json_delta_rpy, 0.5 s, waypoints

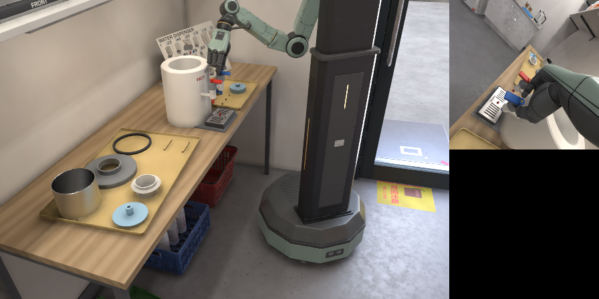R 76 476 1038, 5 11 -99, -84 55 1, 14, tips 19 33 148, 20 80 150, 8 52 90, -13 48 80. Base. Camera -1500 841 1683, 81 -19 -55, -25 -97 -4

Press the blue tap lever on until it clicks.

{"arm": {"position": {"x": 0.0, "y": 0.1, "z": 0.3}, "rotation": {"roll": 0.1, "pitch": 0.0, "yaw": 0.0}, "grip": 0.05, "thumb": {"thumb_x": 0.1, "thumb_y": 5.6, "thumb_z": 0.0}, "index": {"index_x": 0.2, "index_y": -5.9, "index_z": 0.1}, "middle": {"middle_x": -0.1, "middle_y": 0.0, "middle_z": 0.1}, "ring": {"ring_x": 0.0, "ring_y": 0.0, "ring_z": -0.5}}}
